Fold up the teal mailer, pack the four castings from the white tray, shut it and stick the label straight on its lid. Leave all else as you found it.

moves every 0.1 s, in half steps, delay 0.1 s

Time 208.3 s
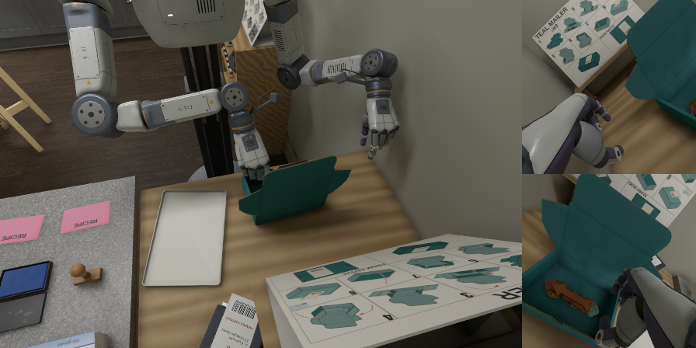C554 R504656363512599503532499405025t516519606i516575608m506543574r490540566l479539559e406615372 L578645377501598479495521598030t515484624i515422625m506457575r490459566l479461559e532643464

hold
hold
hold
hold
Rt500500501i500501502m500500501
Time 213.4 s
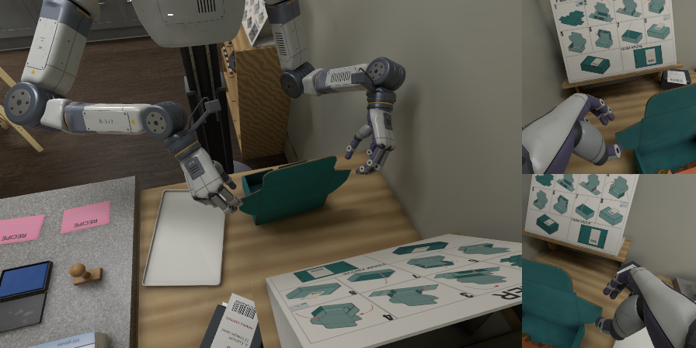C554 R487637333551586505525491404039t515519625i523573626m506574626r490540566l479539559e375608372 L564637359457586474462508592039t515480625i523426625m506426626r490459566l478461560e534641449

R519532505 L485532491e504504529
R519534505t500506500i500494500m500495500 L483536492t500494500m500506500e500504526
R514524503t500505500i500494500m500494500 L489524494t500494500i500505500m500506500
R509518501t500505500i500494500m500495500 L490518496t500494500i500505500m500506500
R510516502t500505500i500494500m500494500 L490516496t500495500m500506500
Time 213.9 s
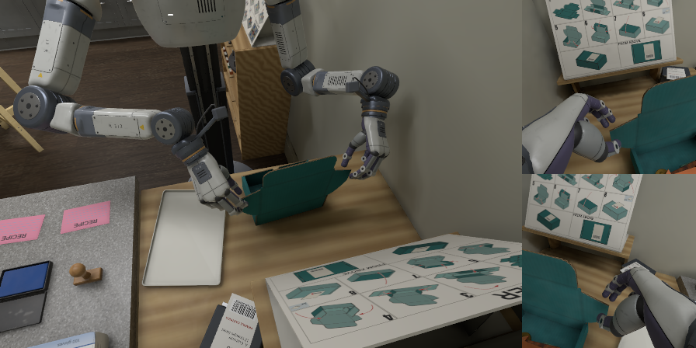C554 R490642334551586505525491404028t515525625i523567626m506569626r490540566l479539560e378611373 L561642357457586474462508592028t515474625i523431625m506432626r490459566l478461560e534641453

R509516501t500505500i500494500m500494500 L491516495t500495500i500505500m500506500
R509516501t500505500i500494500m500494500 L493516494t500495500i500505500m500506500
Rt499505500i500494500m500494500 Lt500494500i500505500m500506500
R503504501t499505500i500493500m500494500 L497504499t500494500i500505500m500506500
Rt500505500i500493500m500494500 L498500501t500494500i500505500m500506500
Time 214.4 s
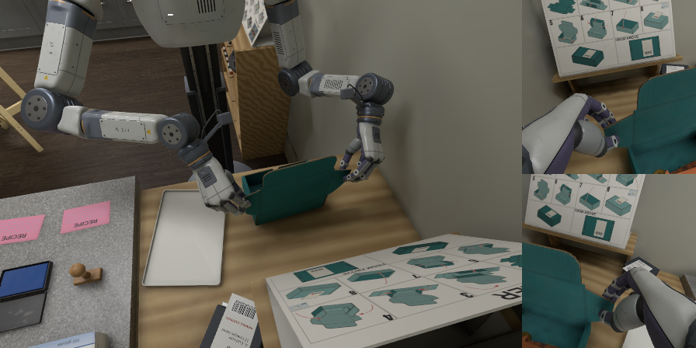C554 R492646334551586506525491404009t515534625i523557626m506559626r490540566l479539560e380613374 L559646356457586474462508592010t515465625i524439625m506442626r490459566l478461560e532642454

R500500500500504500500t500505500m500494500 L498500501500498500500t500494500i500505500m500506500
R500500504500516500500t500505500i500498499m500495500 L499500503500484500500t500498499i500505500m500501499e492504517
R499500509500530500500t501506498i499494498m500497498 L496502506500470500500i500505500e485508532
R499502513500538500500t502518493i497489496m500493495r500500498l500500498 L493502509500460500500t500492497i500502499m500505497e480508541
R502500514500542500500t504528486i496484493m499487491r500500497 L490500513500458500500t502481493i498506497m499512495r500500498l501500498e475508539
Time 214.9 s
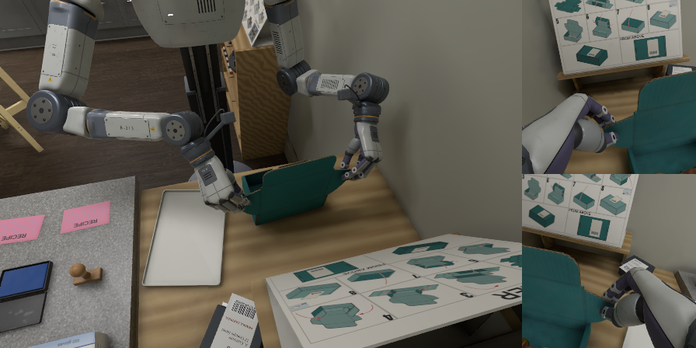C554 R492646335551586501516491402000t515538625i524552626m506553626r490540566l479539560e382616375 L559646356459586471453508588001t515462625i524446626m506445626r490459566l478461560e531643457

R503500516500542500500t504530485i495484493m498485491l501500497 L488500514500458500500t503470487i497511494m498517492r500500497e471508534
R504500520500542500500t504530485i494484493m497484491r500500497 L486500513500460500500t505468485i497512494m498519490l501500497e467508529
R506500524500542500500t505530485i492487494r500500497l501501498 L484500513498460501500r500500497l501500497e464506524
R509498527500542500500l500500498 L480500515500458500500m495520489r500500497e461506521
R510498528500542500500t506530485m495483490r500500497l500500498 L476500515500458500500t508471486m497521488l500500498e457506516
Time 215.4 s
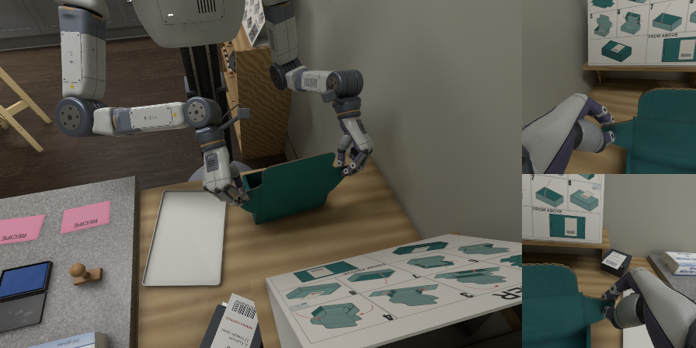C554 R492646338548586484482492402000t514539624i527548625m509553625r490540562l479540556e392623381 L557646359472586458426508567000t512458624i523448624m507445627r490460563l479461557e524644465

R515500531500540500500 L471498513500460500500r500500497l500500498e456506510
R518500532500532500500t508530486i492487494r500500497l500501498 L467500510498468501500e462504507
R521500530499522498500 L466500508498478501500i498513494r500499497l500499498e473502507
R522500526500512500500 L468500507i497516493r500499497l500499498e487500510
R523500523i492485493m496482489r499501499l500501498 L469500504501498502500i497518492m498516490l500499498e498498512
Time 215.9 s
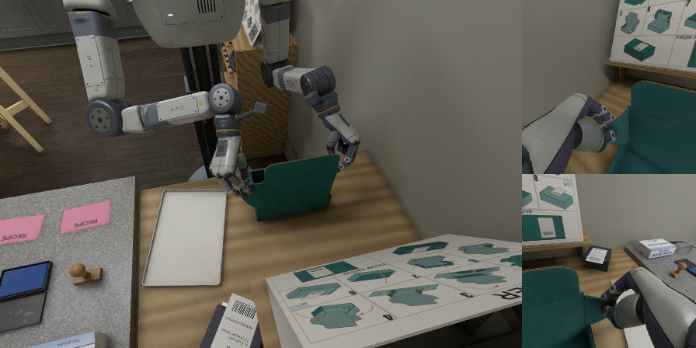C554 R494646343541586470454492412000t514540624i527549625m508554626r491540558l479541553e405628386 L553646363486586451410509542000t516459624i523444625m507448626r490460559l479460554e516645468

R524498520 L470500500t501470485i496518492m498514492r500499498l500499498e508498508
R524500516t509529485i492483492r500501499 L470500495i496518493m499511493e511498506
R520502511i495478490m498486492r500501499 Lt496469485m500508495r499499499l500499499e510500502
Rm498489494 Lt496470485i495522491r499499499
hold
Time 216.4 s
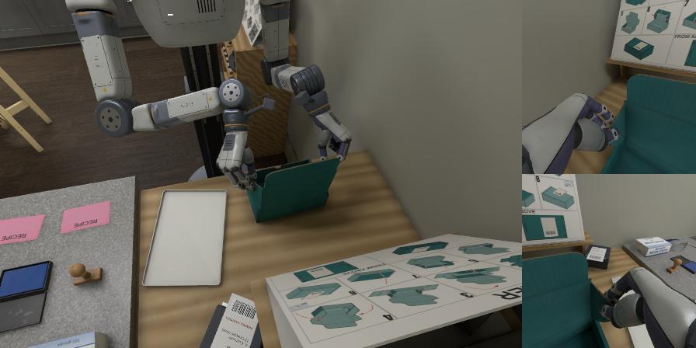C554 R497646347540586469451491413000t518540624i523555627m506549623r490541557l478542551e410628387 L548646364488586451409509540000t522458624i524441626m504453623r490458556l478459551e516645470

Rt502530485i494476489m499492495r500502499 Lt493472486m498511495
Lt492471486i502518492r500499500
Rt499528487i495480491 Lt497474488m499509496
Rt499513495i496490496m498497498r500499500 Lt498488495i503510496m501505497
Rt500499500i499500500m500501500 Lt502501500i501501500m502499499r500501500
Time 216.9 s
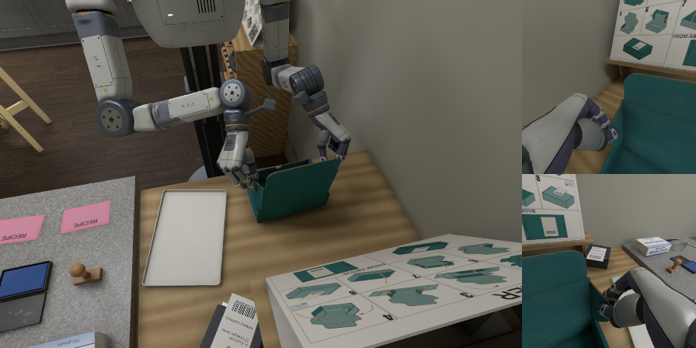C554 R497646347540586469451491413000t521539624i526554627m508548623r490543556l478542551e410629387 L548646363488587451409510540000t520457624i516444625m504451624r490457556l478458551e517645470

Rt500497500i500502500m500503500 Lt500504500i500498500m501497499
Rt500495500i499504500m501505500 Lt500505500i499497500m501495500
R503500501t498487500i498512499m501515501r500499503l500499502 Lt497515500i500485500m501485501r500501502l500501501
Rt496483500i497519497m501520502r500499504l500498505 L497502499t495522500i503479499m501481501r500501503l501502505
Rt496488500i499517497m500516501r500499508l500499504 Lt494518500i504480498r500501508l500501504
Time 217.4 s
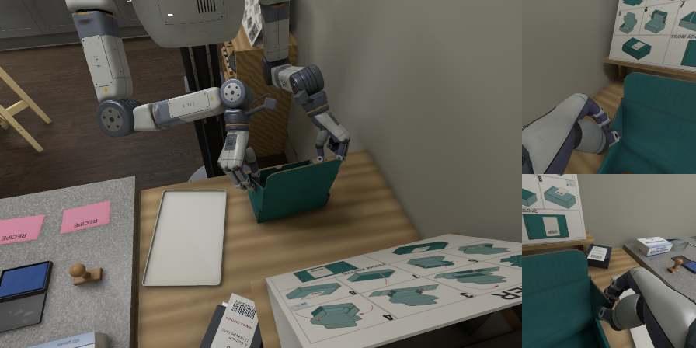C554 R498646347540586470452492413009t520534624i524561627m508555623r490542557l478541551e410629387 L547646363486586451409509541007t522463624i517438626m506444624r490458556l478458551e517645470

Rt496494500i500511497m499514501 Lt495510500i507484497m500490500l501502504
Ri501500500m498508500l501499503 L500500500i504494499l501502503
Ri501496501m497506500r500500502 Li503505501m500497500r500500502l501501503
Ri501495501m498499500r500500502l501499503 Li500509502r500500502
Rm500496501
